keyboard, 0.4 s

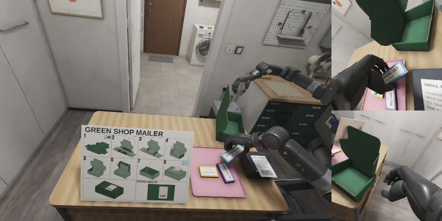R 550 528 954, -19 91 -37, -98 -18 5, 22, tips 15 29 125, 21 65 125, 4 65 125, -13 66 122, -28 68 110. L 397 602 511, -4 100 -3, 53 0 -85, 41, tips 15 -17 125, 21 -73 125, 4 -73 125, -13 -71 121, -28 -70 110. Base. Camera 1564, 6 61 79, 99 -10 0

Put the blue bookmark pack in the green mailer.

R> a5 r17 w1 k6 e14 l3 x1 L> d32 r8 w28 q16 x15
